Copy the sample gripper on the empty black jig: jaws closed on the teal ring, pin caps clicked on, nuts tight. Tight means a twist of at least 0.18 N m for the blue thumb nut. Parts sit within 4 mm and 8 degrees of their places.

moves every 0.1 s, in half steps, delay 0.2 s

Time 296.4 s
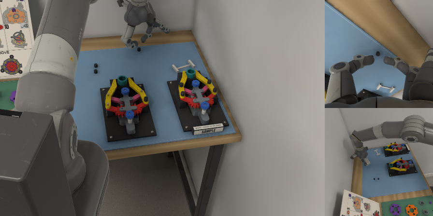C545 R490706540501600502568498573023t500476658i530625656m500522660r470625657e454604453

R499522498
R499534498
R502538499
R502526499
R500510500
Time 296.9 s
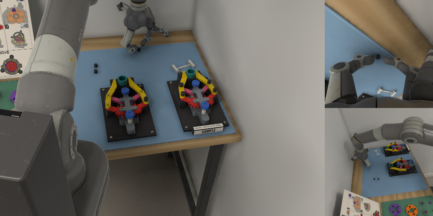C545 R490710540502600502568497573023t500476658i530625656m500522660r470625657e454606453

hold
hold
Rt500504501m500496500
Rt500505501m500495500
Rm500495500
Rt500504500m500495500
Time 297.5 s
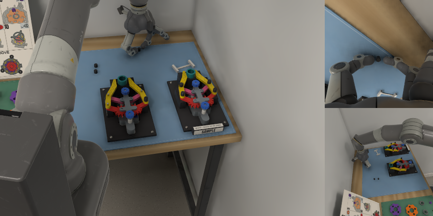C545 R490713540502600502568497573020t500477657i530625656m500520660r470625657e454608454

Rt500503500m500495500
Rt500503500m500495500
Rt500504500m500498500
Rt500500499i500498501m500498498r500499501
Rt500502498i500494505m500495497r500494505
Rt500502498i500493506m500494496r500493506
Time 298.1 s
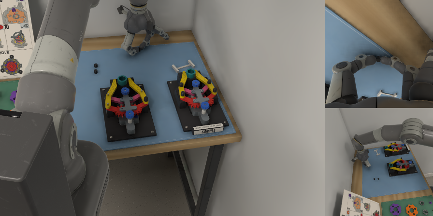C545 R490713540502600502568497573010t500481658i530625656m500514661r470625657e454608454

R500498500i500492506r500492506
R500486500t500504499i500492506m500494498r500492506e493496500
R500472500i500492506r500492506
R500468500i500492505r500492505
R502474499i500492505r500492505
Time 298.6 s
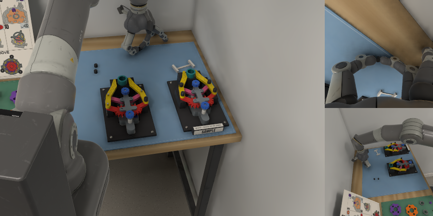C545 R490712540502600502568497573008t500481657i530615664m500513659r470616664e453607454

Rt500504498i500492505m500494497r500492505
R500496500i500492505r500492505
Ri500492504r500492505
Ri500493504r500493504
R500498497i500494503
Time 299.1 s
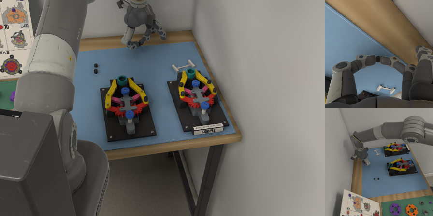C545 R490707540502600502568497573008t500481657i530603672m500513660r470603672e453604453

R500486487
R501468472
R505448441
R507438414
R508452395498500501500
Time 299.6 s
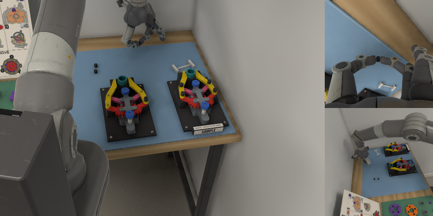C545 R490704537502600503568497573008t500481657i530595676m500513660r470597676e452599451

R508476385
R509494384
R510498381497502502500e493436448
R510500381
R508500383
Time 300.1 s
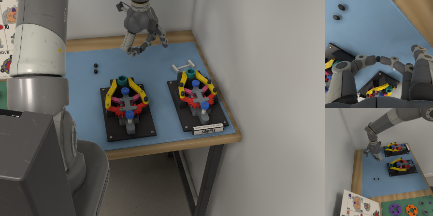C545 R492694509501600503568497573008t500481657i530595676m500513660r470597676e447573435

R508500383
R508500385497500502500
R508502405
R506504432
R504508462
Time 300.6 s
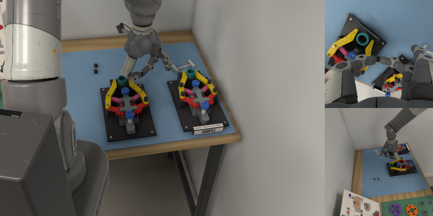C545 R494694480500600503569498572008t500481657i530595676m500513660r470597676e449557419

R500510487
R500508500
R501504502
hold
hold
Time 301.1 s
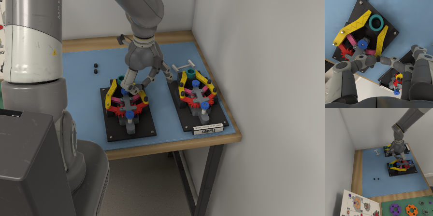C545 R495696467499600502569499572008t500481657i530595676m500513660r470597676e450554415

hold
R500504500t500506497i500502499m500492496r500501499
R497510500t500509495i500504498m500486492r500502498
R497516500t500513493i500503498m500481489r500501499
R500518500i500500499r500499500
R502520499i500498501m500480489r500498501
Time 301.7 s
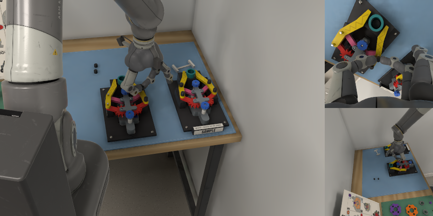C545 R495697467499600502569499572007t500482657i530597675m500512659r470598675e450555416

R502518499501500502500i500498501m500480488
R500514500r500498501
hold
hold
hold
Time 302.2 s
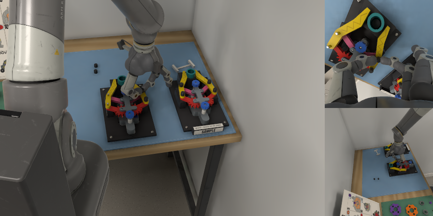C545 R495700467499600502569499572006t500483656i530596676m500512659r470596676e452557418

R500500500
hold
hold
hold
R500500500
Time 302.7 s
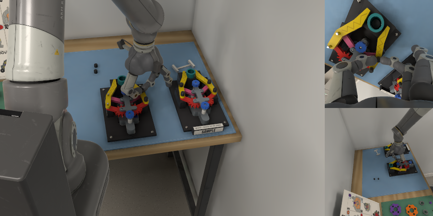C545 R495700467499600502569499572006t500483656i530596676m500512659r470595676e452556418

hold
hold
hold
R500500500
hold
hold
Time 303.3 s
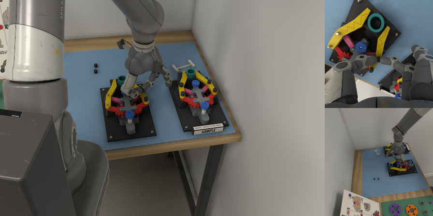C545 R495700467499600502569500572006t500483656i530596676m500512660r470595676e452556418

hold
Rt500511495i500499501
R500506500t500505498i500499500m500490495
R500512500t500499500i500500499m500499500
R500512500t500498500i500501500m500501500
Rt500497500i500501500m500503501
Rt500497500m500504501
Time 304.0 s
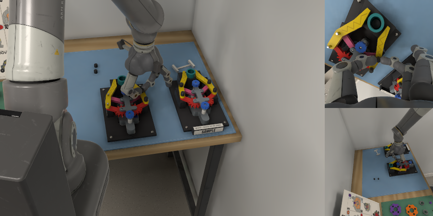C545 R495700467499600502569499572007t500482656i530594676m500513659r470595676e452557418

Rt500494502i500509495m500508502r500510495
Rt500493503i500517491m500509503r500517491
Rt500493504i500517490m500509503r500517490
Rt500492505i500516489m500502501r500516489
Rt500492505i500513490m500499500r500513490
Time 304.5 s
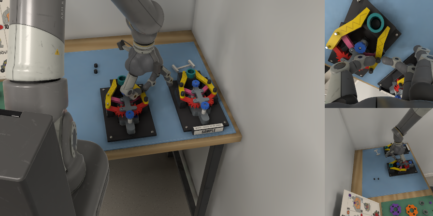C545 R495701467499600502569499573017t500479655i530604672m500519660r470604672e452557419

Rt500492505i500510492r500510492
Rt500492506r500506495
R500502497
R500488497t500493506
R497470500t500492505i500501499m500501499
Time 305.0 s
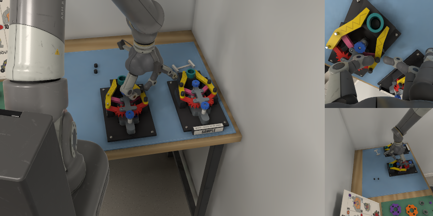C545 R495701467499600502569500572022t500476655i530623659m500521661r470622659e452557419

R492450506t500501500
R480446520500496500500t500505498m500501500
R459468545499494498500t500506497
R437492566499492498500
R424502579499488498500
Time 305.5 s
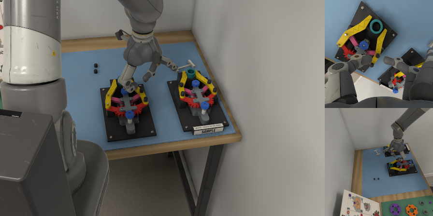C545 R494692468499600502569499573028t500470661i530624657m500522660r470624657e449553413

R421502584499488498500
R419500585500488497500
R419502585502488499500
R421508584502488499500t500501500
R424524581502488499500
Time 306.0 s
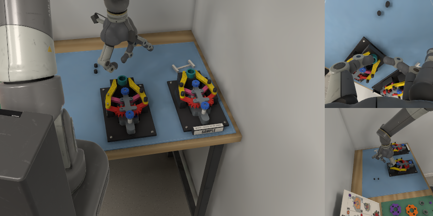C545 R473690490501600501560499580024t500475658i530625657m500522660r470624657e439559420

R426554575502490499500e463562554
R442572560503492500500e469564552
R468568534
R491546512503498500500
R501520502
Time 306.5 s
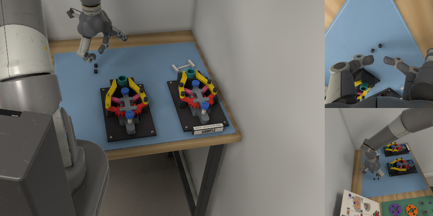C545 R453700511502600501552498585023t500475658i530625657m500522660r470624657e430574433

hold
hold
hold
R500500500
hold
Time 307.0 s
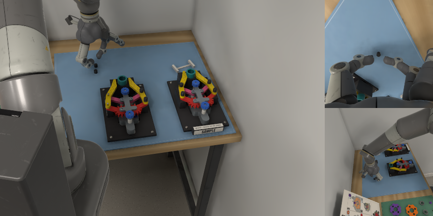C545 R452707513502600502551498586023t500476658i530625657m500522660r470624657e429577436

hold
R501508502
R501516502
R501530502
R500536500
R500526500
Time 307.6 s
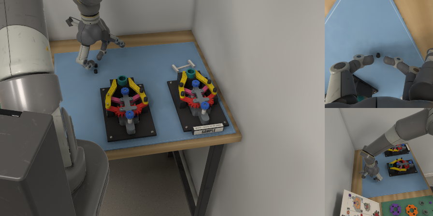C545 R452709513501600502551498586023t500476658i530625657m500522660r470624657e429578437

R500508500
hold
hold
Rt500504500m500495500
hold
Rt500504500m500495500
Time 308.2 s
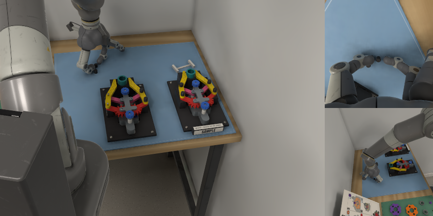C545 R452713513501600502551498586023t500476658i530625657m500522660r470624657e429581439

Rt500504500m500495500
Rm500495500
Rt500503500m500495500
Rt500504500m500495500
Rt500500499i500499501m500498498
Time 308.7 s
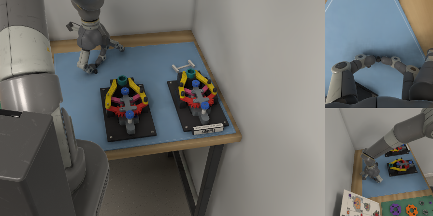C545 R451713513501600502551498586012t500480658i530625657m500515660r470624657e429581439

Rt500502499i500495505m500495497r500495504
Rt500503498i500493506m500494496r500493506
R502494499i500493506r500492506
R502478499t500504498i500492506m500494497r500492506
R500470500i500492506r500492506
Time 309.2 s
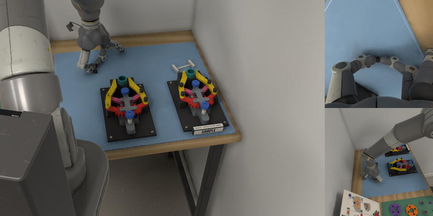C545 R452713513501600502551498586009t500481657i530621660m500513660r470620660e429581439

R500470500i500492506r500492505
R500482500t500504499i500492505r500492505
R500492500i500492505r500492505
Rr500492505
Ri500494503r500492504
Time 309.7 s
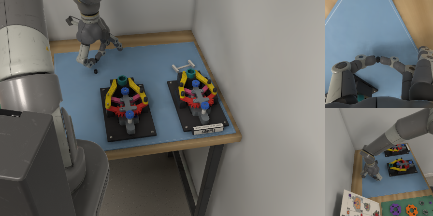C545 R452707513502600502551497586008t500481657i530609669m500512659r470608669e429578436

Rr500493503
R502492493500496500500i500496502r500494503
R505478481500488500500i500496502
R511458456501472502500
R521438423501450502500
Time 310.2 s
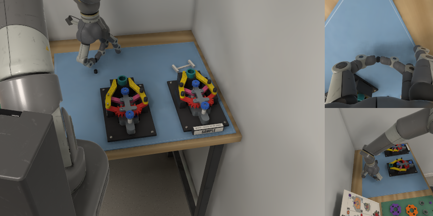C545 R452706513502600502550498586008t500481657i530600674m500512659r470597675e430577436

R530442398500436500500t500504498i500497501
R532468387500428500500
R529490387500426500500
R532498387499426498500
R531500386497428500500
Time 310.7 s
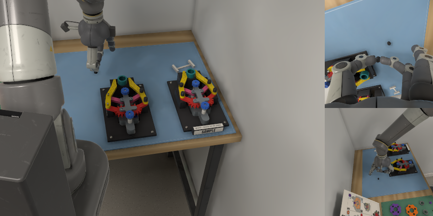C545 R457694494500600504511496599008t500481657i530596676m500512659r470595676e440557418

R529500387498428501500
R529500394498432501500
R528500405497440500500
R519506433497456500500
R510514467498478501500
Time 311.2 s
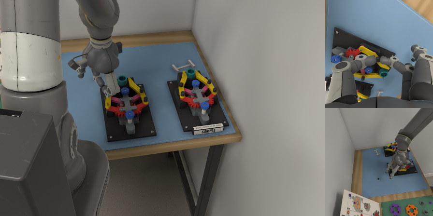C545 R466694460497600504438495578008t500481657i530595676m500512660r470595676e452546400

R503514490
R502506499497500500500
R500500500
hold
hold
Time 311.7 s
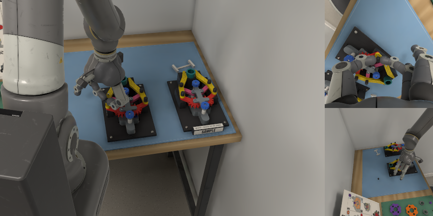C545 R468696450496600502423495563008t500481657i530595676m500512660r470595676e455545396

hold
R501504502t500507496i500503498m500489495r500503498
R503508500499500498500t500511494i500504498m500483491r500504498
R503514500t500512493i500502499m500481489r500502499
R500518500t500513493i500499501m500480488r500499500
R500520500r500498501
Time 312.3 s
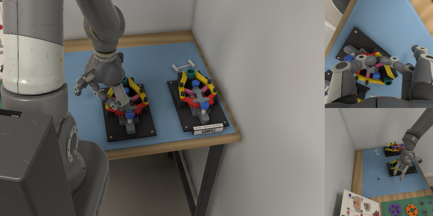C545 R469697450496600502423496564007t500482657i530597675m500512660r470597675e455545397

R502518499t500512494i500497501r500498501
R502512499
R500510500
hold
hold
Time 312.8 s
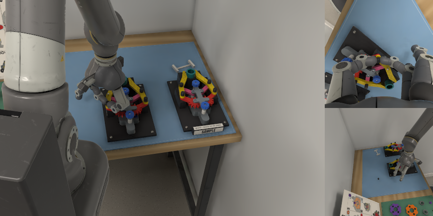C545 R469700450497600502423496564006t500483656i530595676m500512659r470595676e456547401

R500500500
hold
hold
hold
R500500500
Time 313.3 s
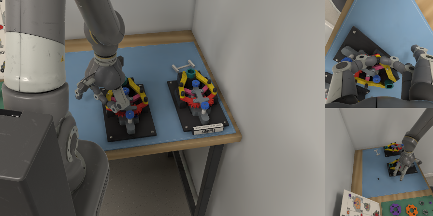C545 R469700451497600502423496564006t500483656i530594676m500512659r470595676e456546400

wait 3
R500506500t500508496m500485492
R500510500500498500500t500502499m500495498
R500510500t500499500m500501500
Rt500498500m500502500
Rt500497501m500503501
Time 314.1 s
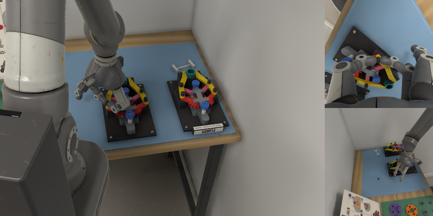C545 R469700450497600502423496563007t500482656i530594676m500512659r470595676e456547401

Rt500495501i500502499m500505501r500502499
Rt500493502i500514493m500509502r500515492
R500506500t500493503i500517491m500510503r500517491
Rt500498502i500520488m500511505r500516490
Rt500501501i500517488m500510505r500515489
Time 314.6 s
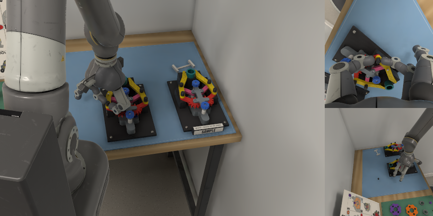C545 R469701450497600502422496563016t500476656i530602672m500516656r470604672e456547401

Ri500512491m500510506r500512490
R498498501t500502500i500507494r500509493
R500486500m500509507
R498468501t500499500i500502498m500509505
R496448508t500499500m500498499
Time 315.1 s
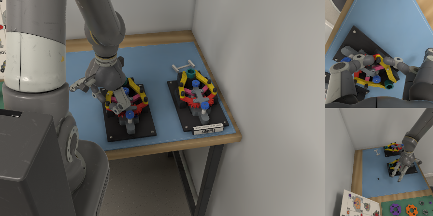C545 R469700450497600502422496563025t500476658i530623658m500524661r470624658e456547401

R492446526m500495497
R482470559m500494497
R473492589
R468502606499498498500r500500499
R466500610
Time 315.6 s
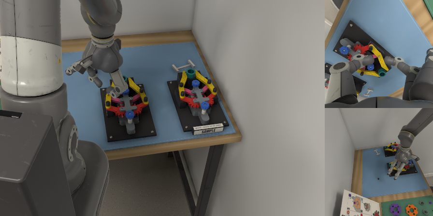C545 R466690460497600502422496563024t500476658i530624657m500523660r470624657e454544395

R466500610r500501499
R466508610503498500500r500503497
R466526610r500503497
R469548600502498499500r500505496
R476572574
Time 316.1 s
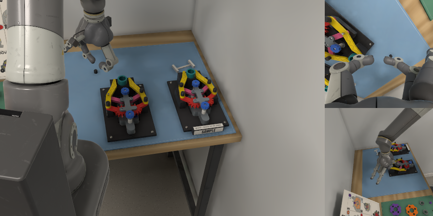C545 R457691490498600501422497562024t500476658i530624657m500522660r470621660e450554415

R486572544e490554556
R495546519r500503497e494530528
R501518504e499508508
hold
Rr500503497
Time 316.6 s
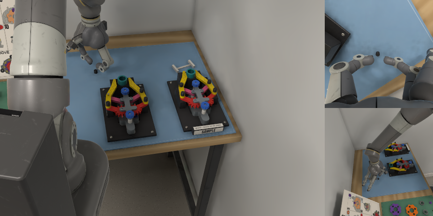C545 R452706505498600501421498561024t500476658i530624657m500522660r470623659e447569432

hold
hold
hold
R499508498500498500500
R499518498
R500532497
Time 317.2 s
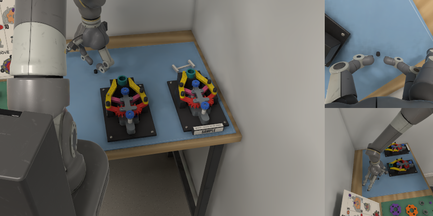C545 R452706505498600502421497561024t500476658i530624657m500522660r470622659e447569432

R500538500
R500524500
R500508500
hold
hold
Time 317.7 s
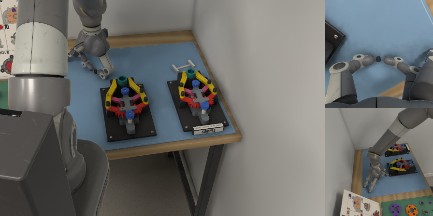C545 R452713505498600501421498561023t500476657i530624657m500522660r470622659e448573435

Rt500504501m500495500r500503497
hold
Rm500495500
Rt500504500m500495500r500503497
Rm500495500
Rt500504500m500495500
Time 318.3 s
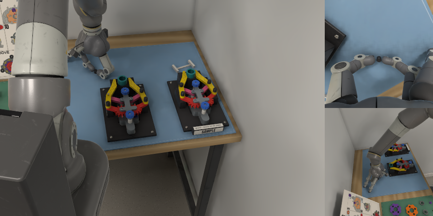C545 R453713504498600501421498561016t500478658i530624657m500518660r470622660e448573435

Rt500504500m500495500
Rt500500499m500498499
Rt500501499i500496504m500496497r500501499
Rt500503498i500493506m500494496r500496503
R497494500i500493506r500493506
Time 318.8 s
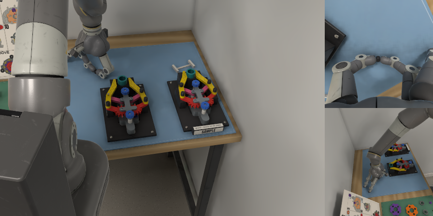C545 R452713504498600501421498561010t500481658i530624657m500513661r470621660e448573435

R497480500t500504499i500492506m500494498r500493505
R500470500i500492506r500494504
R500470500t500504499i500492506r500496503
R500480500t500505498i500492505m500493497r500493504
Ri500492505r500494504
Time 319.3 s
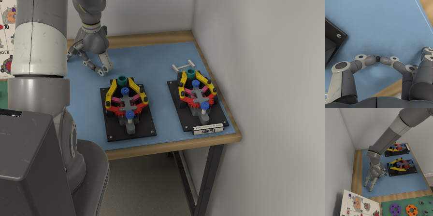C545 R452710505498600502421497561008t500481657i530616664m500512660r470612667e448571434

Ri500492505r500497502
Ri500492504r500497502
Rr500499501
R502492493
R507478482500498500500i500495502r500501499
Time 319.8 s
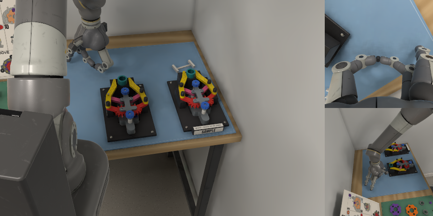C545 R452707505498600502421498561008t500481658i530602673m500512660r470605672e448569432

R517456457500496500500r500503498
R530438424497496500500
R538442402497494500500
R544468393497492500500
R543490391496494498500
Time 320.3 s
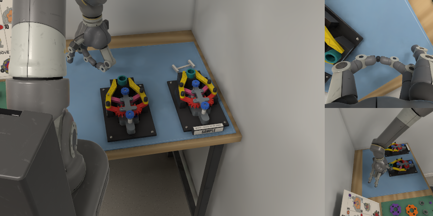C545 R456698495498600501419498559008t500481658i530595676m500512660r470604673e450560423

R541498393496494498500
R535502408496494498500
R524506433
R515508463497498500500
R506510485497498500500
